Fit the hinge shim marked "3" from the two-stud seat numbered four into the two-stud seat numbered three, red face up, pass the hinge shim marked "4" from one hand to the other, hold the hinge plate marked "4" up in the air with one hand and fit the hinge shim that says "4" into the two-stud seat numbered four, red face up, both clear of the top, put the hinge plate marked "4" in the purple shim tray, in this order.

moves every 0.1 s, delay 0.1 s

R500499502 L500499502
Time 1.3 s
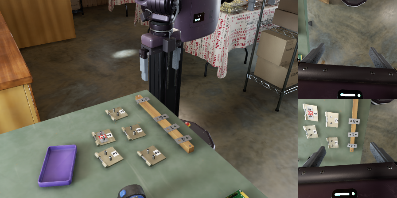C533 R509602440500600500579500561110e470522505 L597566494500600500579500561110e598506583

L500500502
hold
R500500501e500497496 Le502496497
Re499495495 Le504491496
Re498494494 Le504490496
Re498493494 Le505489495
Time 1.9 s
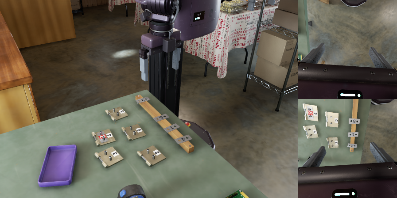C533 R509602439500600500579500562110e469520504 L597566494500600500579500561110e598503583

Re497492493 Le505487495
Re497491493 Le506486495
Re498490493 L500500502e506485494
Re498489492 Le506484494
Re498489492 Le506484493
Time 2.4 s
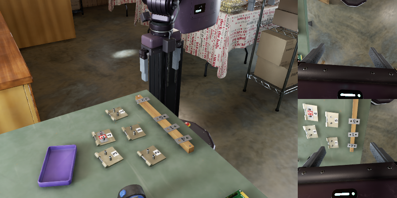C533 R509602440500600500579500562110e467515501 L597566494500600500579500561110e601495581

Re498489492 Le506484493
Re499489492 Le506484492
Re499489492 Le506484492
Re500489492 Le505485492
Re500489492 Le505486492
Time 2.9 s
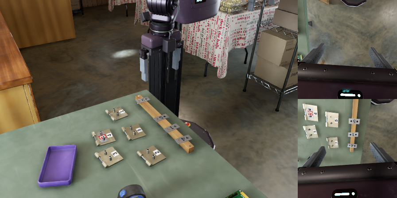C533 R509602439500600500579500561110e466509498 L597566494500600500579500561110e605486579

Re500489492 Le505486492
Re501489492 Le504486491
Re501489492 Le504486491
R500498502e501491493 Le503489492
Re501493494 L500499502e502492493
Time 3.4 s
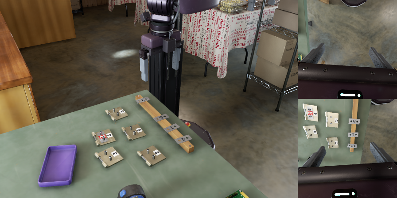C533 R509602440500600500579500561110e465502494 L597566494500600500579500561110e608477575

Re502495495 Le501494494
L500498502
hold
hold
hold
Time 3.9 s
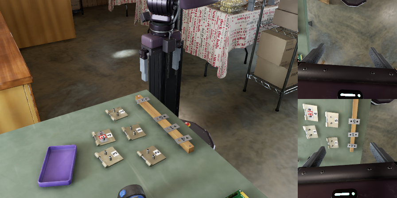C533 R509602440500600500579500561110e465500493 L597566494500600500579500561110e609474574

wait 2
R498498501
R494498498499499500500
R488499495498497499500
R482499492498496499500
R476500490497495499500e489506504
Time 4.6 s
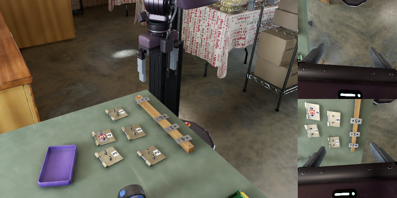C533 R506602438501600499577500563110e464501494 L597566494500600500579500561110e609474574

R472501490497493499500e485510505
R468504490497492499500e484512506
R465507491497490499500e484514507
R464511492497488499500e484517507
R464515495497487499500e485520506
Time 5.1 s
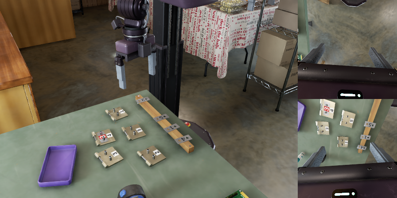C533 R492603432503600495569501572110e455506498 L597566494500600500579500561110e609473574

R464519498498486500500e485523505
R467523500499484501500e487526502
R471526502499482501500e489527501
R475529503499480501500e491527500
R480530505500478501500e495527496
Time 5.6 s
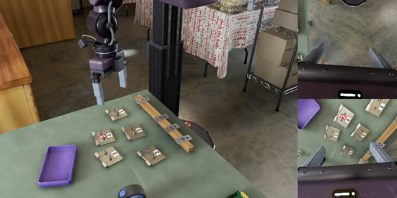C533 R471616429507600493543503590110e447518501 L597566494500600500579500561110e609474574

R484530505500478502500e497527495
R488529505500478502500e499526494
R491527504501477502500e502522492
R494524503501478503500e504519490
R496521503500479503500e504518491
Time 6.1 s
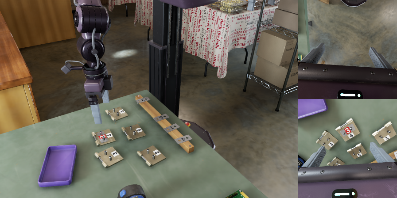C533 R463632431507600497506503600110e446530500 L597566494500600500579500561110e609474574

R497517501500480503500e505514491
R497514500500483503500e506512490
R498510500500485502500e506510491
R499507500500488502500e506509492
R499504500500492502500e505507494
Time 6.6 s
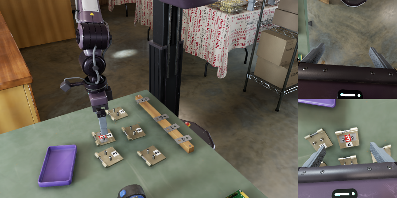C533 R461643431502600500465501594110e448537496 L597566494500600500579500561110e609474574

R500502501500495501500
R500500501500497500500
hold
hold
R500499502
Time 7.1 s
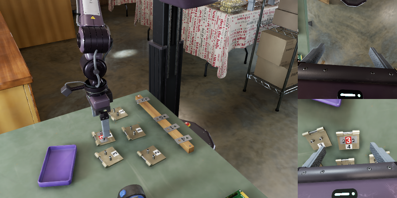C533 R461645430500600500457500590110e449538495 L597566494500600500579500561110e609474574

hold
hold
R500498503
hold
R500498503
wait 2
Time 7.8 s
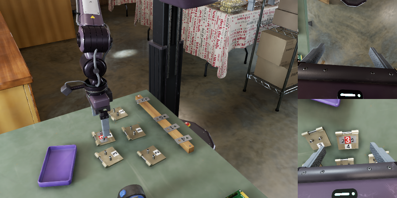C533 R461644431500600500457500590110e448538495 L597566494500600500579500561110e609474574

R501503501500500500460
R501508502500500500460
R500510502500500501460
R500510501
R500510502499500500463
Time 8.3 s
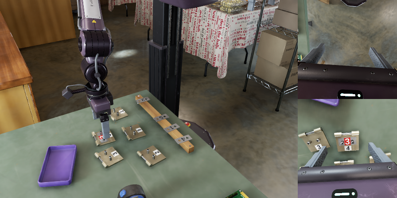C533 R461648431500600500457499590095e449539494 L597566494500600500579500561110e609474574

R501511502
R500511502
R500510502
R500510502
R501510502
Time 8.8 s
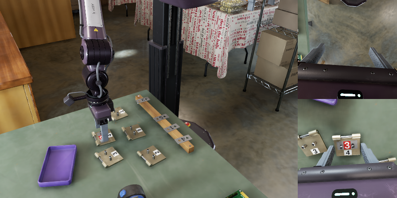C533 R461655431500600500457500590065e451541492 L597566494500600500579500561110e609474574

R500508501
R500505501
R500502502
hold
hold
R501500502500500500481
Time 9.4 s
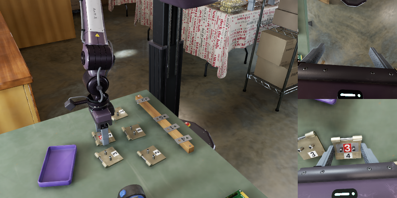C533 R461658431500600500457500590065e452543491 L597566494500600500579500561110e609474574

hold
hold
hold
hold
R500500501
hold
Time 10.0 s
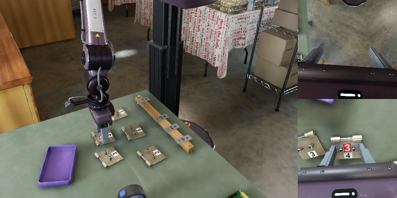C533 R461658431500600500457500590054e452543491 L597566494500600500579500561110e609474574

hold
R500495501 L502506502501499501500
R500489501 L503514502502497502500
R500485501 L506525502503494504500
R501484499 L509535503505492506500
R505485491500498500500 L510542503507491508500
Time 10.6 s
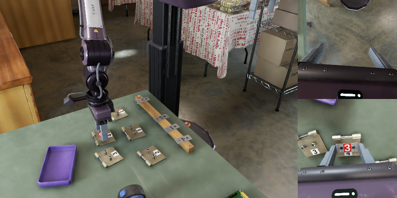C533 R460654431500600500457500590054e451541492 L598574494495600504575501566110e612476570

R508488481500495500500 L511545502507490508500
R510494471500493500500e522514479 L511546502507490508500
R512499466500491500500 L510546502507490508500
R512500464500491501500 L510546502507490508500
R511502469500492501500 L510545502506490508500
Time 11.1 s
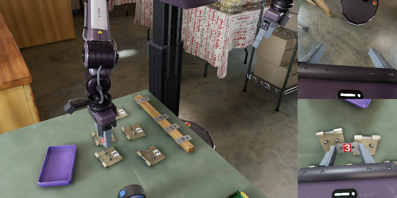C533 R466651416500600500446500584054e459546485 L604600494478596516561500580110e625492558

R508504479499494500500 L509542503506490508500
R505504489499497500500 L508537503506491506500
R501502497 L505527503504494504500
L503516502502496503500
L501507502
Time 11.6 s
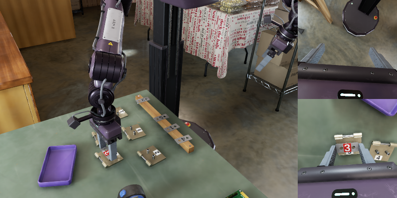C533 R469653407500600500440500580054e475553476 L609620494464591522548497588110e633511551

hold
hold
hold
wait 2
R501498504
L500498503
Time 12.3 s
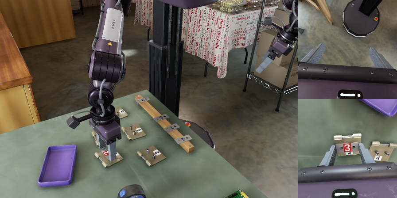C533 R469653407500600500440500580054e475553476 L609622494463590522547498588110e634513550

R501498504
hold
hold
R500500504500499500500
R500501505
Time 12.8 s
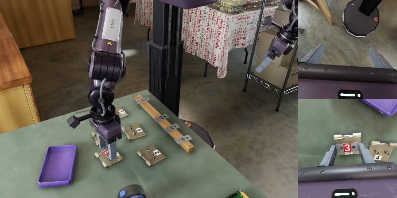C533 R469653407500600500440500580054e474553476 L609621495463590522547498588110e634513551

R501502505
R501502504
R501502503
R500502502
R500503503
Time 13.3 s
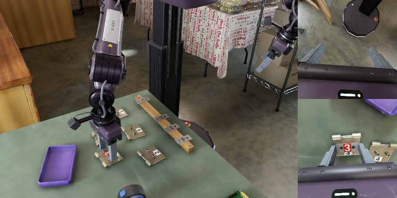C533 R469655408500600500440500580054e474554476 L609621495463590522547498588110e634513551

R501504503
R501504503
R501504503
R500502503
hold
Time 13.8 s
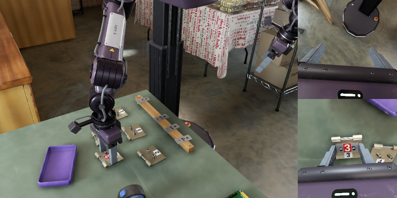C533 R469658408500600500439500580054e477556475 L609621495463590522547498588110e634513551

hold
R501498504499500500510
R501498504500500500508
hold
hold
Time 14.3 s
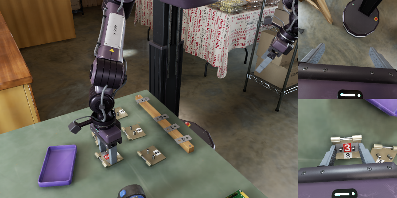C533 R469658408500600500439500580058e476556476 L609621495463590522547498588110e634513551

hold
hold
hold
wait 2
R500492503 L500499502501498502500
R502483503 L500499502503496503500
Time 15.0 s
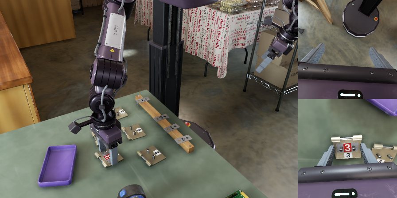C533 R469658408500600500439500580062e477556475 L609621495463590522547498588110e634513551

R509474506 L499498502505493505500
R518470509499501500500 L498498503507490508500
R532479512500503500500 L498498503508489509500
R545490514500504500500 L498498502508488510500
R550497514500505500500 L498498501509487510500
